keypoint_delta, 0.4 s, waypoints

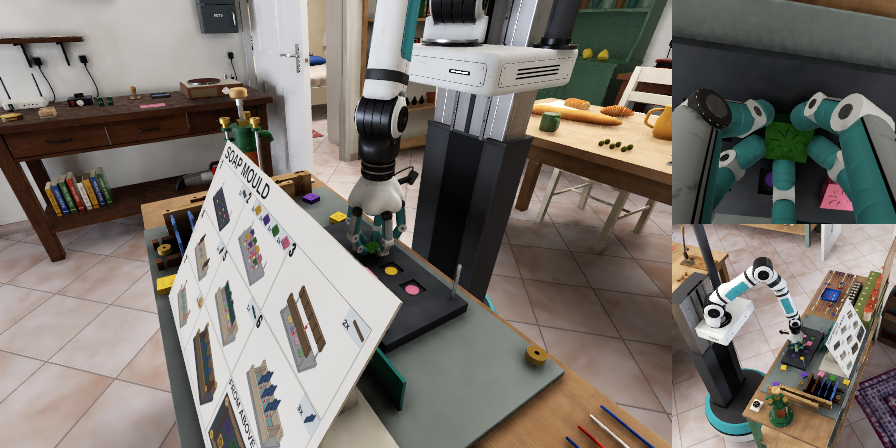R 74 389 566, 0 100 0, -27 0 -96, 35, tips 0 -25 147, 21 -7 146, 15 21 147, -15 21 147, -21 -7 146. Base. Camera 441, 0 52 86, 100 0 0

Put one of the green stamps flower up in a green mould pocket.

R500503500496500486504500514t500502499i497501498m498496498r503496498l502501499 B500500500
